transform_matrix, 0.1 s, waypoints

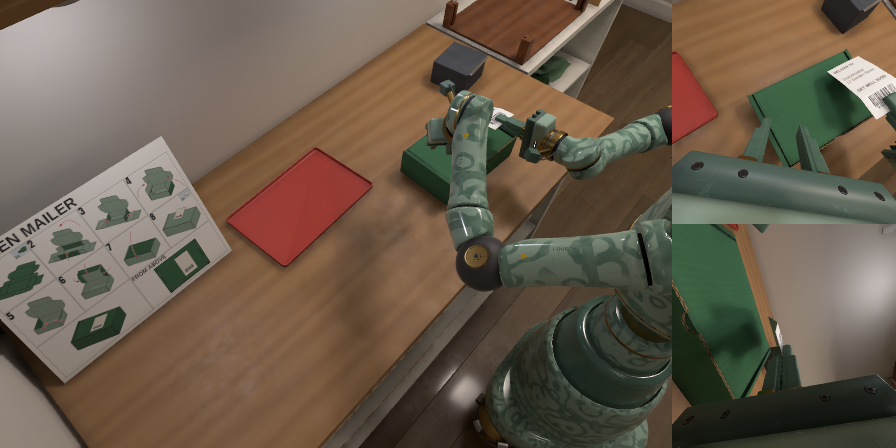R 512 -56 143, 99 -5 -14, 14 -1 99, 0. L 561 108 151, 37 -34 -86, -68 -73 -1, 36. Base. Camera 156 873 989, 41 -42 -81, -72 -70 0
right matrix: 0.049 0.136 0.989 0.512 0.999 -0.006 -0.049 -0.056 -0.001 0.991 -0.137 0.143; gripper: 0.000
left matrix: 0.631 -0.681 0.372 0.561 -0.592 -0.732 -0.337 0.108 0.502 -0.007 -0.865 0.151; gripper: 0.036
base: 0.000 0.000 0.000

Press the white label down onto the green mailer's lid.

right matrix: 0.047 0.135 0.990 0.522 0.999 -0.007 -0.047 -0.011 0.001 0.991 -0.136 0.131
left matrix: 0.632 -0.676 0.378 0.580 -0.587 -0.737 -0.335 0.071 0.505 -0.011 -0.863 0.144
base: 0.000 0.000 0.001
